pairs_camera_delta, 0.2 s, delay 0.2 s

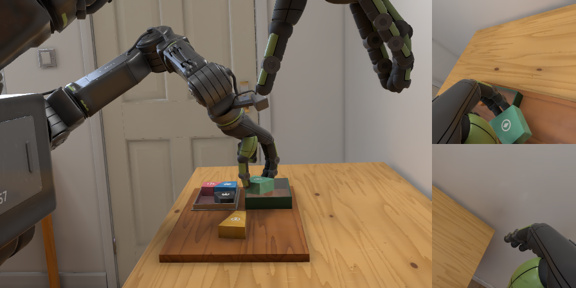R 105 -61 414, 5 98 18, 99 -3 -11, 96, tips 15 -12 123, 21 106 124, 4 106 125, -13 107 122, -28 104 102. L 84 70 883, 4 98 19, -72 16 -67, 45, tips 15 -16 124, 24 -76 125, 6 -76 125, -10 -41 58, -21 -40 52. Base. Camera 324, -5 -98 -18

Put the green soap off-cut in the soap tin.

R: position x=+0 y=+0 z=+0 | L: position x=-33 y=-2 z=+25 rotation rx=+1.8 ry=+38.9 rz=+7.2 grip=-15 thumb thumb_x=+1 thumb_y=-12 thumb_z=-2 index index_x=-1 index_y=+7 index_z=-1 middle middle_x=+0 middle_y=+7 middle_z=-2 ring ring_x=-1 ring_y=-2 ring_z=-2 little little_x=+0 little_y=-1 little_z=-1 | base forward=+0 left=+0 turn_left=+0.0
